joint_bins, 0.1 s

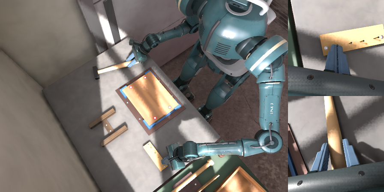R joints -19 5 5 128 -7 -66 23, 397 -313 34, 67 -23 -70, -37 -93 -5, 30. L joints 57 50 -76 86 61 -47 -163, 580 258 34, 48 -20 -86, -39 -92 0, 1. Torso joints 444. Base. Camera 695 342 1185, -19 -34 -92, -81 59 -5

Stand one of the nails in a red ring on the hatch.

128 127 127 133 122 132 129 52 129 130 129 131 129 126 128 0 128 128 128 128
